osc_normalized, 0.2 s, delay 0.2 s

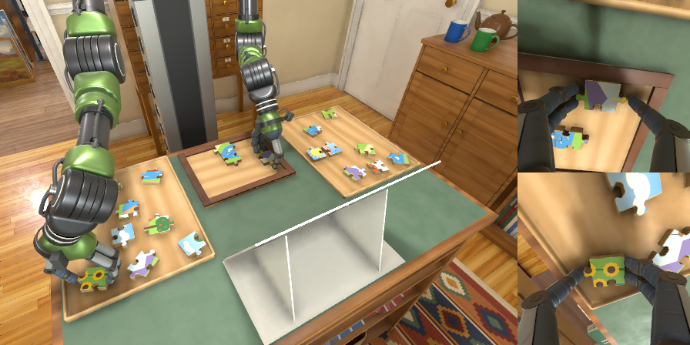R 642 -430 24, 0 1 -100, 35 94 1, 55, tips 0 -36 145, 12 36 146, -12 36 146. L 479 73 27, -1 -1 -100, 100 4 -1, 70, tips 0 44 145, 12 -43 147, -12 -44 147. Base. Camera 1061 -284 585, -64 36 -68, 48 88 2

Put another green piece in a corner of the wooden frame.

[0.000, 0.003, 0.074, 0.000, -0.002, 0.007, 0.35, 0.000, 0.000, 0.000, 0.000, 0.000, 0.000, 0.000, 0.000, 0.000, -0.003, 0.005, 0.057, -0.005, 0.003, 0.014, -0.13, 0.000, 0.000, 0.000, 0.000, 0.000, 0.000, 0.000, 0.000, 0.000, 0.000, 0.000, 0.000]
